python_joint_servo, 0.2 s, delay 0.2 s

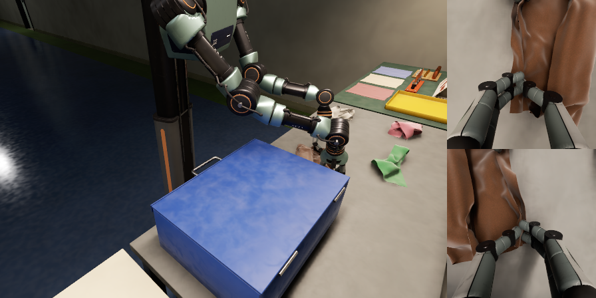R joints 34 -9 45 14 -71 -1, 602 -72 841, 12 35 -93, 99 1 13, 0, tips 0 -8 147, 12 4 148, -12 6 148. L joints 21 -10 64 9 -75 13, 564 76 842, 16 -32 -93, -97 -22 -9, 0, tips 0 -1 145, 12 -3 146, -12 -2 146. Torso joints 849. Base. Camera 489 -963 1458, -29 79 -54, 94 35 0
right.servo_j([0.586, -0.149, 0.786, 0.238, -1.233, -0.024])
right.gripper.move(0.000)
right.move_thumb(0.000, -0.008, 0.147)
right.move_index(0.012, 0.004, 0.148)
right.move_middle(-0.012, 0.006, 0.148)
left.servo_j([0.374, -0.178, 1.115, 0.158, -1.314, 0.228])
left.gripper.move(0.000)
left.move_thumb(0.000, -0.001, 0.145)
left.move_index(0.012, -0.003, 0.146)
left.move_middle(-0.012, -0.002, 0.146)
torso.move(0.849)
base.move(0.000, 0.000, 0.000)

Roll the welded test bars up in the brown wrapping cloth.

right.servo_j([0.587, -0.149, 0.782, 0.238, -1.232, -0.024])
right.move_thumb(0.000, 0.010, 0.138)
right.move_index(0.012, -0.012, 0.141)
right.move_middle(-0.012, -0.008, 0.142)
left.servo_j([0.375, -0.178, 1.113, 0.158, -1.312, 0.228])
left.move_thumb(0.000, -0.026, 0.126)
left.move_index(0.012, 0.019, 0.133)
left.move_middle(-0.012, 0.019, 0.134)
